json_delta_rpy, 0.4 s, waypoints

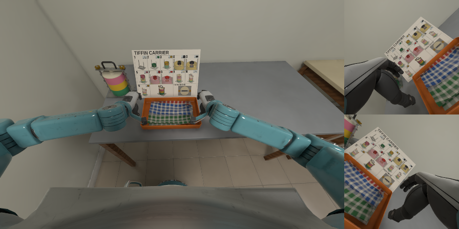R 487 -139 173, 34 1 -94, 94 1 34, 69, tips 15 5 124, 21 89 125, 4 89 125. L 484 166 172, 34 0 -94, -94 0 -34, 70, tips 15 -4 125, 21 -89 126, 4 -89 126. Base. Head 0 55. Camera 127 0 612, 57 0 -82, 0 -100 0

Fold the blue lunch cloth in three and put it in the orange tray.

{"right": {"position": {"x": -4.7, "y": -4.5, "z": 5.8}, "rotation": {"roll": 0.0, "pitch": 0.5, "yaw": 0.0}, "grip": 0.83, "thumb": {"thumb_x": 0.0, "thumb_y": -5.5, "thumb_z": 0.0}, "index": {"index_x": 0.0, "index_y": 5.4, "index_z": 0.0}, "middle": {"middle_x": 0.0, "middle_y": 4.8, "middle_z": 0.0}}, "left": {"position": {"x": -5.1, "y": 2.7, "z": 5.5}, "rotation": {"roll": 0.0, "pitch": 0.5, "yaw": 0.0}, "grip": 0.82, "thumb": {"thumb_x": -0.1, "thumb_y": 4.4, "thumb_z": 0.0}, "index": {"index_x": 0.0, "index_y": -5.4, "index_z": 0.0}, "middle": {"middle_x": 0.0, "middle_y": -5.4, "middle_z": 0.0}}, "base": {"forward": 0.0, "left": -0.1, "turn_left": 0.0}, "head": {"pan": 0.0, "tilt": -0.1}}
